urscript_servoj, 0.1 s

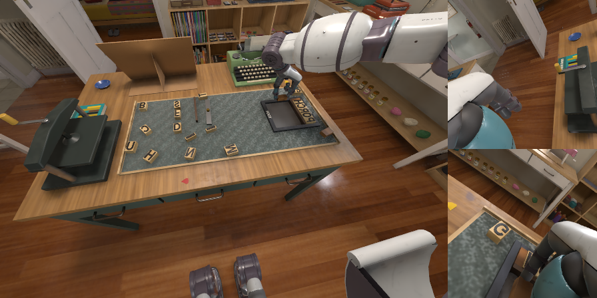R joints 127 51 -115 90 67 -95 134, 777 -452 77, -1 1 -100, -5 -100 -1, 28, tips 22 24 153, 22 89 155, 8 56 78. L joints 146 115 -75 137 82 -99 44, 369 563 395, 0 0 -100, -88 -48 0, 119, tips 22 14 152, 30 -130 154, 6 -130 154. Torso joints 386. Base. Camera 220 -16 563, 53 -12 -84, -23 -97 0
servoj([2.2204, 0.8825, -2.0080, 1.5639, 1.1756, -1.6592, 2.3312]) # right
rq_move(195) # right
set_thumb([0.022, 0.024, 0.153]) # right
set_index([0.022, 0.089, 0.155]) # right
set_middle([0.008, 0.056, 0.078]) # right
servoj([2.5459, 2.0134, -1.3007, 2.3887, 1.4360, -1.7253, 0.7679]) # left
rq_move(0) # left
set_thumb([0.022, 0.014, 0.152]) # left
set_index([0.030, -0.130, 0.154]) # left
set_middle([0.006, -0.130, 0.154]) # left
set_torso([0.386])
set_base([0.000, 0.000, 0.0000])

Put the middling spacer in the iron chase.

servoj([2.2096, 0.8909, -2.0047, 1.5394, 1.1667, -1.6505, 2.3180]) # right
rq_move(228) # right
set_thumb([0.022, 0.038, 0.151]) # right
set_index([0.024, 0.076, 0.153]) # right
set_middle([0.008, 0.055, 0.079]) # right
servoj([2.5457, 2.0140, -1.3013, 2.3877, 1.4356, -1.7249, 0.7665]) # left
set_base([0.000, 0.000, 0.0001])
